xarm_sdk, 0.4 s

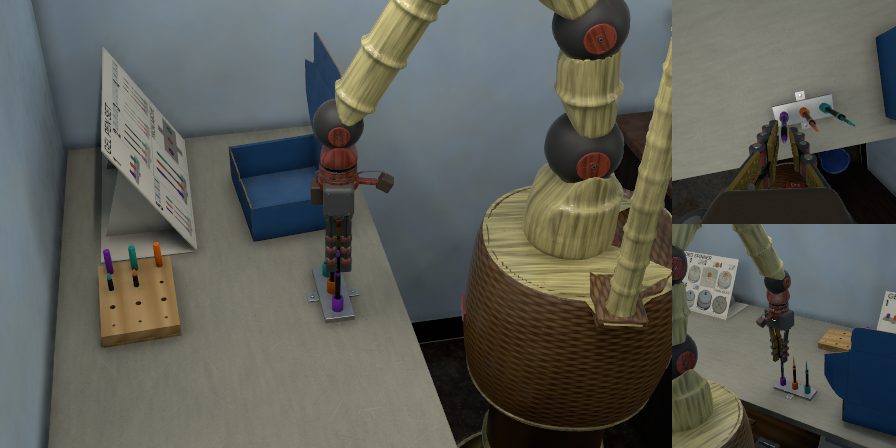R 439 46 137, 0 0 -100, 7 -100 0, 17. Base. Camera 367 1310 1193, 5 -79 -61, -100 -6 0
arm.set_servo_cartesian([439.2, 45.7, 136.6, -179.8, 0.1, 4.3])
arm.set_gripper_position(109)
base.move(0.0, 0.0, 0.0)

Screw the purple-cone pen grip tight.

arm.set_servo_cartesian([440.7, 46.1, 136.6, -179.6, 0.2, 59.5])
